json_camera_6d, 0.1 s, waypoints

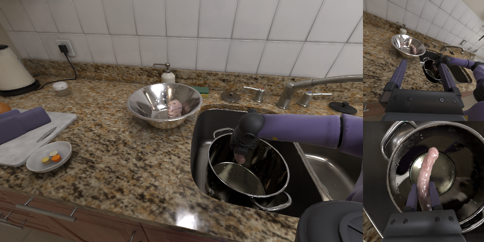R 199 96 526, 13 48 87, 94 21 -26, 23. L -181 -2 167, 44 -47 76, 87 1 -50, 68. Head -34 38. Camera 1291, 0 -79 -62
{"right": {"position": [0.199, 0.096, 0.526], "rotation": [0.306, -0.854, 0.420, 0.943, 0.210, -0.260], "gripper": 0.023}, "left": {"position": [-0.181, -0.002, 0.167], "rotation": [-0.231, -0.881, -0.414, 0.868, 0.005, -0.496], "gripper": 0.068}, "head": [-0.592, 0.663]}

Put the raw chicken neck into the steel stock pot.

{"right": {"position": [0.211, 0.151, 0.574], "rotation": [0.334, -0.850, 0.407, 0.930, 0.226, -0.291], "gripper": 0.018}, "left": {"position": [-0.182, -0.002, 0.167], "rotation": [-0.230, -0.880, -0.416, 0.869, 0.007, -0.495], "gripper": 0.068}, "head": [-0.598, 0.666]}
